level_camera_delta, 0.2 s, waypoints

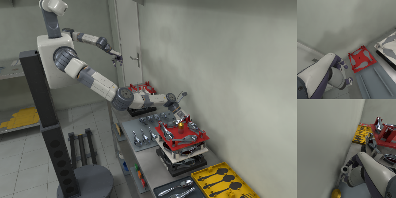R 229 780 1099, 47 87 17, 34 0 -94, 11, tips 15 30 124, 16 68 125, 6 43 66, -10 41 59, -21 39 53. L -284 559 1713, 0 100 0, -90 0 -44, 19, tips 15 -23 124, 15 -71 125, 6 -44 74, -10 -40 66, -22 -39 59. Base. Camera 847, -3 46 89, 100 5 0

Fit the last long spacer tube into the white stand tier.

R485460516500500500489t501507499i501493499m500501497r500500499l500501499 L500500499500500500501t500500500i500500500m500501500r500500500l500500499 B500500500
